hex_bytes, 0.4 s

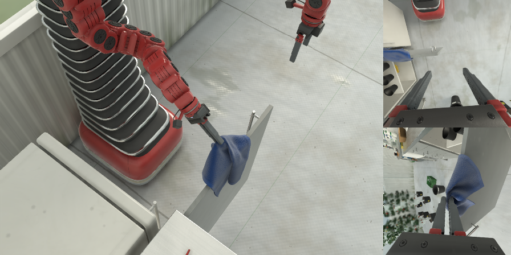R 111 1164 633, 63 62 -47, -50 78 37, 7. L 376 983 881, 0 100 0, 60 0 80, 80. Camera 2129, 1 86 51, 100 -2 0

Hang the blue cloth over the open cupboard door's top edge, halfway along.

7FCB4389677A7FB80CEFE8027F47FD800800801000
